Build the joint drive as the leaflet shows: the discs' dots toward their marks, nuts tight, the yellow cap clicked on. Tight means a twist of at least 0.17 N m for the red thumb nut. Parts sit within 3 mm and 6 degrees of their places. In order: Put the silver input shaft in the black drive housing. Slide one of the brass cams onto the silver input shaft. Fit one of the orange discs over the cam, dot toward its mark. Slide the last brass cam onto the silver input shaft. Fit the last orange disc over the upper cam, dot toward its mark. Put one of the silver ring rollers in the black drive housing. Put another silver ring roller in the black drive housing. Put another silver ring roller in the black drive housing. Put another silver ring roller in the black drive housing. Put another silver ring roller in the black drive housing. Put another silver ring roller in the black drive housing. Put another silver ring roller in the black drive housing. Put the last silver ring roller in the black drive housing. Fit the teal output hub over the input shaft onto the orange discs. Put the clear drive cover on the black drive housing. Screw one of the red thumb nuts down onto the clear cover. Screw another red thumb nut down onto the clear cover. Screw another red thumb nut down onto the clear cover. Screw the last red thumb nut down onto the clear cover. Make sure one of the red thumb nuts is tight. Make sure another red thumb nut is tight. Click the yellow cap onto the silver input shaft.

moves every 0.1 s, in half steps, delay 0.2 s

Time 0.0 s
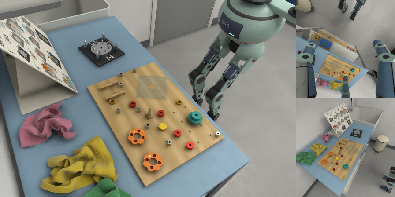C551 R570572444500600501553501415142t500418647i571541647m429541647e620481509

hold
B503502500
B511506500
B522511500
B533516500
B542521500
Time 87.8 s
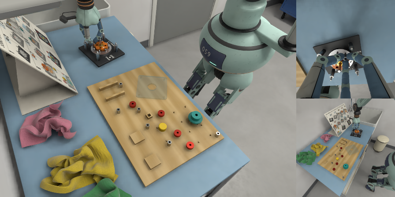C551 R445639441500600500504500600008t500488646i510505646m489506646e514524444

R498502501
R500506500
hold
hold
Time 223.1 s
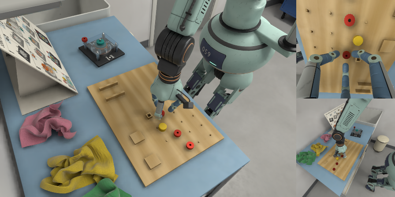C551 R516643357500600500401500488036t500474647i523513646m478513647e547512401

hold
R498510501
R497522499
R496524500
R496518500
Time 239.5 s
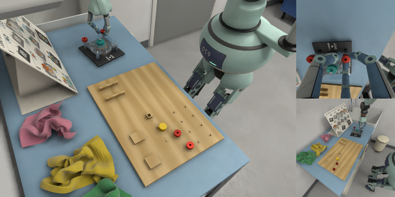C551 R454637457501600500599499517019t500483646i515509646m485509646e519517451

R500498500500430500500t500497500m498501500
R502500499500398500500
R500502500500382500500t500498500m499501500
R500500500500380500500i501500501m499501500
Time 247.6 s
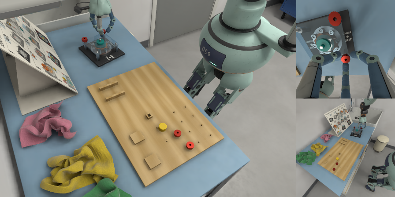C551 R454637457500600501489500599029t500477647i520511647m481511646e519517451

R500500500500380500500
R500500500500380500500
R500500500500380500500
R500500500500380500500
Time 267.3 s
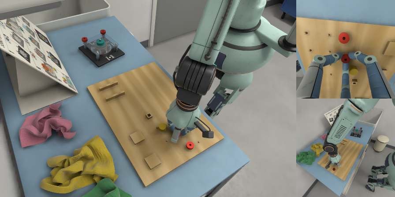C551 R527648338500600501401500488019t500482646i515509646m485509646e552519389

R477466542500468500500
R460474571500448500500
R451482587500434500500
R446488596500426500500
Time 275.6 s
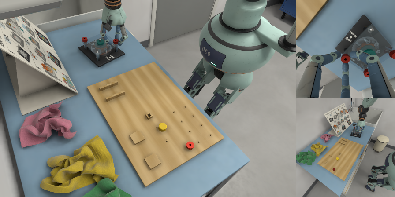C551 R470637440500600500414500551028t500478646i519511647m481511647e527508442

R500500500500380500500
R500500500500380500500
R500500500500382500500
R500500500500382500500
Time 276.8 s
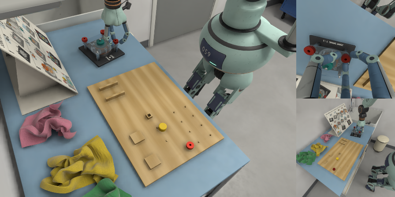C551 R470637440500600500554500416028t500478646i519511647m481511647e527508443

R500500500500430500500
R500500500500462500500
hold
hold
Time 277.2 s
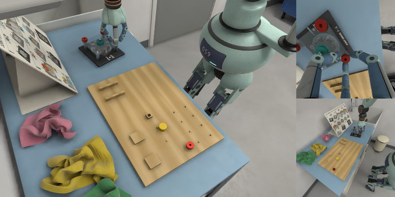C551 R470637440501600500596500472028t500478646i519511647m481511647e527508443

Rt500505500i496498500m504498500
hold
Rt500505500i496498500m504498500
R500500500500504500500i495498500m505498500
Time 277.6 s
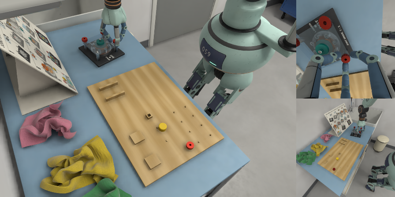C551 R470637440501600500597499477027t500478646i519511647m481510647e527509443

R500500500500516500500t500502499i498499499m503499499
R500500500500534500500t500505498i494496497m506496497
R500500500500568500500t500508496i490494494m510493494
R500500500500602500500i490495495
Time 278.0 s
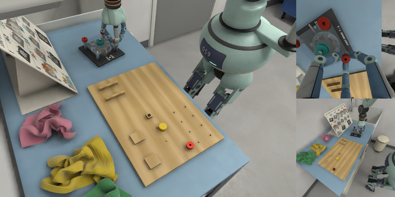C551 R470637440500600500596500472021t500482647i516509647m485509647e527508443

R500500500500618500500i490496495m508493495
R500500500500620500500i490497496
R500500500500620500500
R500500500500620500500
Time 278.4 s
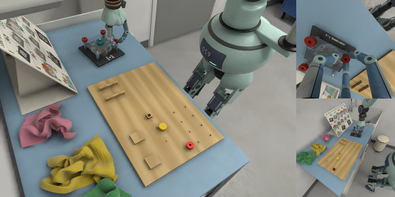C551 R470637440500600500558500419019t500483646i516508646m486509646e527508443

R500500500500618500500
R500500500500620500500
R500500500500622500500
R500500500499620498500
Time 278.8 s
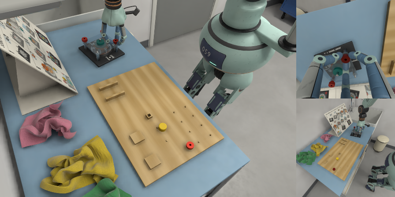C551 R470637440500600501473500404019t500483646i515508646m485509646e527508442

R500500500500618500500
R500500500500620500500
R500500500500620500500m508492495
R500500500500620500500
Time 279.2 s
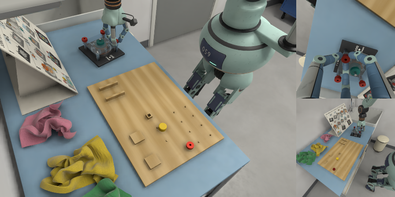C551 R470637440500600501408501461019t500483646i515508646m485509646e527509442

R500500500500618500500
R500500500498620501500
R500500500500620500500
R500500500500622500500
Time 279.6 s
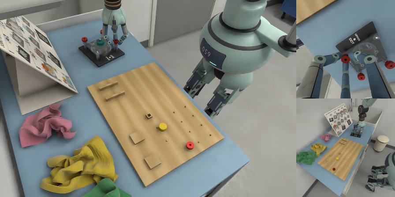C551 R470637440501600501412500548019t500483646i515508646m485509646e527509442

R500500500500620500500
R500498500500620500500
R500500500500620500500
R500500500500620500500
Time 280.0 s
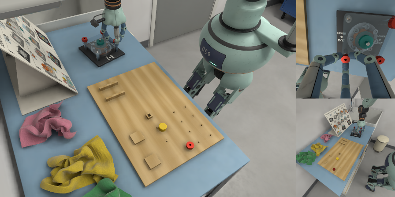C551 R470637440501600500482500598019t500482646i515508646m485509646e527509443

R502500499500620500500
R500500500500616500500
R500500500500596500500
R500500500500570500500
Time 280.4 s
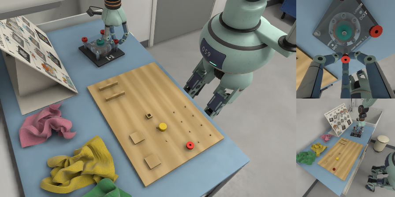C551 R470637440501600500566500575019t500482646i515508646m485509646e527509443

R500498500502538499500
R500500500502514499500
R499500498500502500500
hold
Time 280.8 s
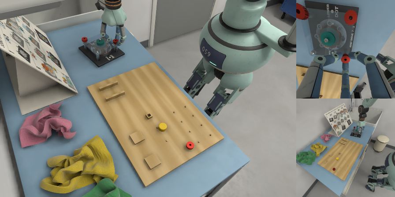C551 R470637440501600500595499530019t500482646i515508646m485508646e527509443

hold
Rt500505498i493497497m506494497
R500500500500496500500t500502499i498499499m502498499
R500500500500484500500t500499500i501500500m499501500
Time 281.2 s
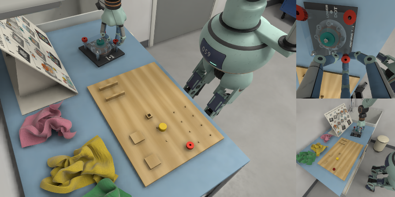C551 R470637440501600500596499529019t500483646i515509646m485508646e527509442

R500500500500466500500t500497500i503502500m497502500
R500500500500430500500t500497500
R500500500500398500500
R502500499500384500500i502501500
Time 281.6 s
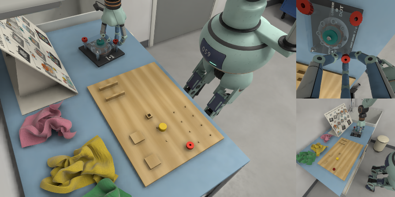C551 R470637440501600500588499548024t500480646i517510647m483510647e527509442

R502500499500380500500t500499500m499501500
R500500500500382500500
R498500501500380500500t500499500
R500500500500380500500
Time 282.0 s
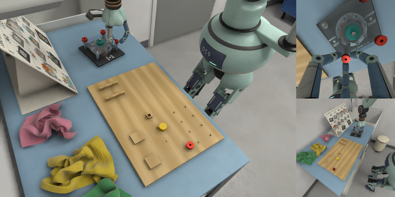C551 R470637440500600501522499598027t500479646i519511647m481511647e527509442

R500500500500380500500
R500500500500380500500
R500500500500382500500
R500500500500382500500
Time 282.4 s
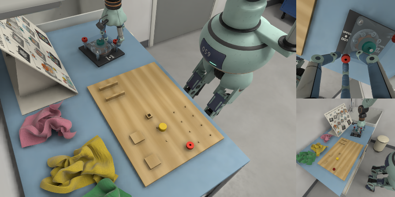C551 R470637440500600501437500577028t500478646i519511647m481511647e527509442

R500500500500382500500
R500500500500380500500
R500500500500378500500
R500500500502378499500
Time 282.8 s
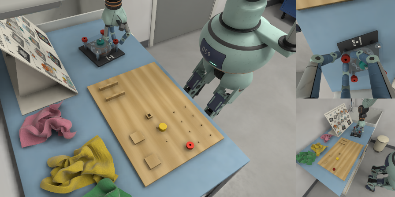C551 R470637440500600500400500500029t500478646i519511647m481511647e527508442

R500500500502382499500
R500500500500382500500
R500500500500378500500
R500500500500380500500
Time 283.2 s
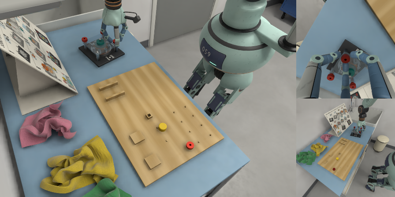C551 R470637440500600501438501422029t500478646i519511647m481511647e527508442

R500500500500380500500
R500500500500380500500
R500500500500380500500
R500500500500380500500
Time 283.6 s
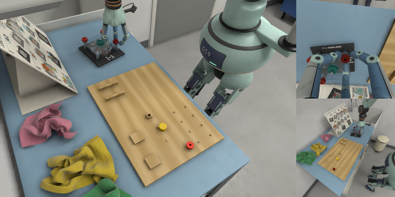C551 R470637440500600500523500403029t500478646i519511647m481511647e527508443

R500500500500384500500
R500500500501402502500
R500500500501428502500
R500500500500460500500
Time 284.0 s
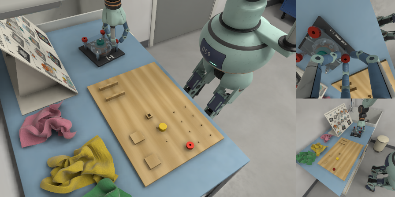C551 R470637440501600500589499454029t500478646i519511647m481511647e527509443

hold
R500500500500498500500
hold
Rt500504500i496497500m504497500
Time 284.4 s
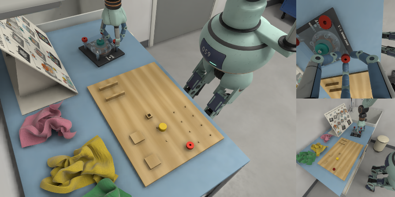C551 R470637440500600500598500478029t500478646i519511647m481511647e527509443

hold
R500500500500502500500t500504500i496497500m504497500
Ri495497500m505498500
R500500500500504500500t500501500i499500500m501500500
R500500500500516500500t500504498i495497497m505498497
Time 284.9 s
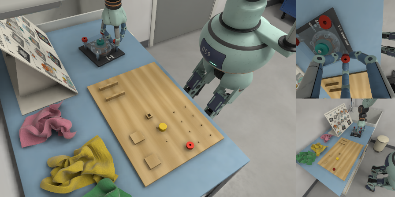C551 R470637440500600500598500478022t500481647i516509647m484509647e527508442

R500500500500534500500t500507497i491495495m508495495
R500500500500568500500t500508496i490494494m510494494
R500500500500600500500i490495495m508493495
R500500500500618500500t500507497
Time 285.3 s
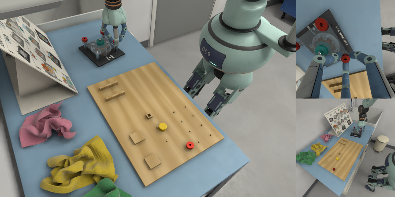C551 R470637440500600500594500465020t500481646i516508647m485509646e527508442

R500500500500620500500i490496496m508493496
R500500500500620500500
R500500500500618500500
R500500500500620500500
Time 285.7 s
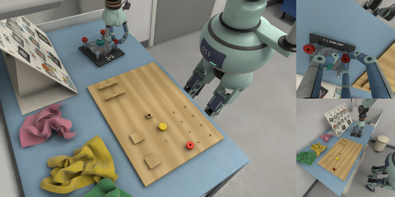C551 R470637440500600500539500408019t500482646i515508646m486509646e527509442

R500500500499620498500
R500500500499620498500
R500500500500622500500
R500500500500618500500
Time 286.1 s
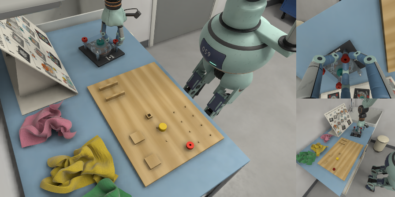C551 R470637440500600501453501412019t500482646i515508646m485509646e527509442

R500500500500620500500
R500500500500622500500
R500500500500622500500
R500500500500620500500
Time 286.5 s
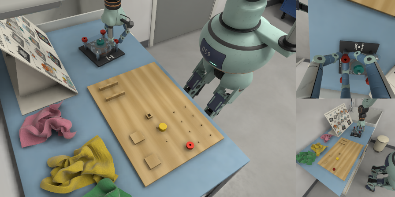C551 R470637440501600501402501481019t500482646i515508646m485509646e527509442

R502500499500620500500
R502500499500620500500
R500500500500620500500m508492495
R500500500500618500500
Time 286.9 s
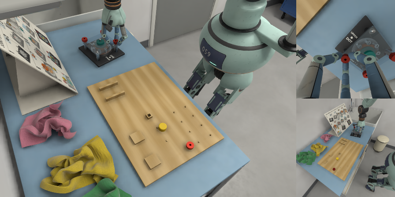C551 R470637440501600500425500566019t500482646i515508646m485509646e527509442

R502500499500620500500
R502500499500620500500
R500500500500620500500
R499500498500620500500
